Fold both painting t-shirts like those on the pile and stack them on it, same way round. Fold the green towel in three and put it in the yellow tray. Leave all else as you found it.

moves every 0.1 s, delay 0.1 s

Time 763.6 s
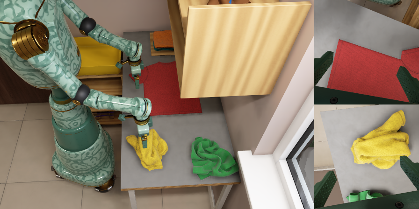C551 R483790439501600500482500598110e416746466 L470794532500600499481501598110e409735572

hold
R499500503 L501499507
R499500508 L502499517501499499500
R499499515500501500500 L504499531501499498500
R499499520500502500500 L506499542501499498500
R499500524500502500500 L507499549501498498500
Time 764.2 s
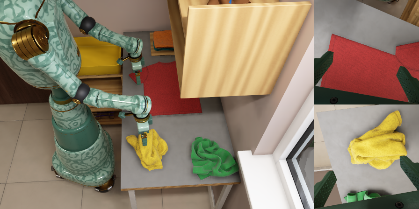C551 R483790444501600500483500599110e415746468 L472794542502600500481500598110e408737577

R500500524500502500500 L507498551501498498500
R499500524 L508498551501498498500
R499500523500502500500e496500511 L508498550502498498500
R499501523 L508498550502498497500
R499501524500502500500 L507498551502498497500
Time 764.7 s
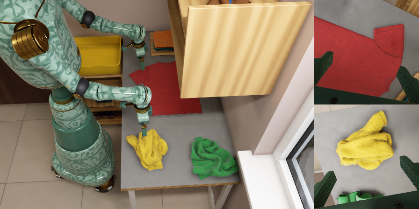C551 R483790456501600500486500599110e413746476 L476793569506600502477499597110e406739592

R499500524 L507498551502498498500e497495530
R499499524500502500500e497500509 L508498551501498498500
R499500523e497501502 L508498550501498497500
R499501523500502501500e496501499 L507498550502498497500
R499501523e497501498 L507498550502498497500
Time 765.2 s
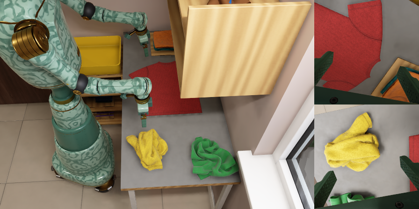C551 R482790469501600499490501599110e411746482 L481792596511599505474498596110e404736608

R499500523501502500500e498502498 L507498551502498498500
R499500524e498502498 L507498551501498498500
R499500523500502500500e499501498 L508497550501498497500
R499500523e500500498 L507497550502498497500
R498500523500502500500e500499502 L507497551502498497500
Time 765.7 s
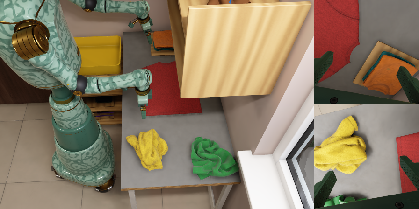C551 R482791482500600499493501600110e410747481 L485792624515599508470497595110e405731619

R499500520e500498505 L506498544501498497500
R499500516501501500500e501499504 L505498533501498498500
R500500509e501500501 L503499520
R500500503 L501499507
L500499501
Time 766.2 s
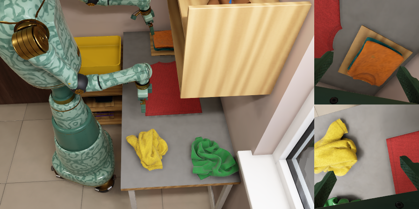C551 R482791490500600500495500600110e411746482 L488791642517598510467496594110e408724624

hold
hold
hold
R500499501500497500460 L498499496501504500460
R500499503500493500460 L496499491501508501460
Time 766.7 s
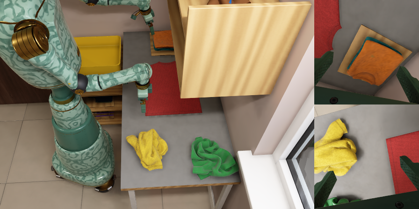C551 R482791490500600500495500600110e411746482 L488791642518598510468496595110e408724624

R501499505500489500460 L494499486500512501460
R502498506500487500470 L492498483500516502468
R502498507500485500500 L491498482501518502500
R502498508500485500500e505499495 L492498482501518502500
R502498508500485500500 L492499481500517503500
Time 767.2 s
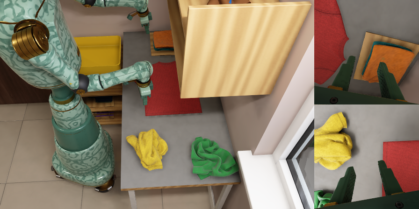C551 R483790494500600500472500596040e412746481 L484790634518598507494493600039e404727625

R502498507500486500500 L492498481500517503500
R502498507501486500500 L492498482501517502500
R502497507501485500500 L492498482501517502500
R502497507500485500500 L491499482501517503500
R502498507500485500500 L491498482500518503500
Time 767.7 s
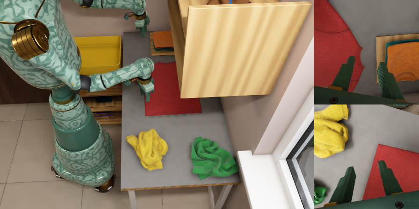C551 R484789498500600500447500585040e415745480 L480789624515599504526492596039e400729626

R502499507500485500500e506498495 L492498482500518502500
R502498507500485500500 L491498482500518502500
R502498507501485500500 L491498482501517503500
R502498508501485500500 L491498481501517503500
R502498507500486500500 L492498482501517502500
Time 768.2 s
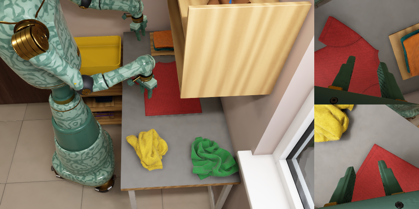C551 R486789502500600500425500566040e418744478 L475788614512599501557493582039e398730626

R502498507500485500500 L491499482500517502500
R502498507500485500500 L492498482500517503500
R502498507500485500500 L491498482501518503500
R502498507500485500500e506497497 L492498481501518502500
R502497507501485500500e506497496 L491498482500517502500
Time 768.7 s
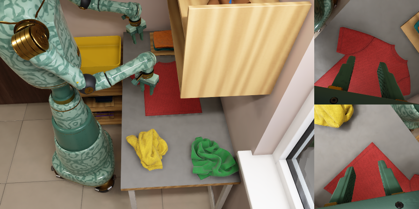C551 R487788506500600499410500543040e421742478 L471788604508600500580494559039e397731625

R502497507501485500500e506497498 L491498482500517503500
R502498508500485500500e505497500 L491498482501518503500
R502498507500486500500e505497500 L492498482501518502500
R502498507500486500500e506497500 L492498483501517502500
R502498507500485500500 L491498483501517502500
